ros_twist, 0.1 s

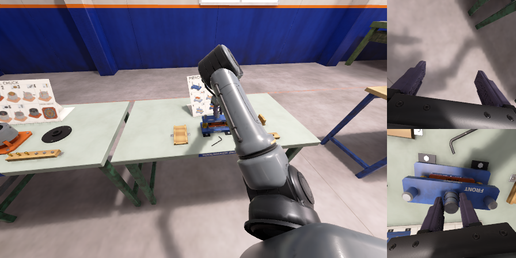R 229 -769 1016, 0 0 -100, 76 66 0, 31. L 503 96 744, 23 -25 -94, -36 -92 16, 94. Base. Head -73 43. Camera 184 -79 1506, 21 -70 -68, -96 -29 0

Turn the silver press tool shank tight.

right_twist: {linear: {x: 0.000, y: 0.000, z: 0.000}, angular: {x: 0.00, y: 0.00, z: 0.00}}
right_gripper: {position: 0.000}
left_twist: {linear: {x: 0.000, y: 0.000, z: 0.000}, angular: {x: 0.00, y: 0.00, z: 0.00}}
left_gripper: {position: 0.094}
cmd_vel: {linear: {x: 0.000, y: 0.000}, angular: {z: 0.00}}
head: {pan: 0.00, tilt: 0.00}
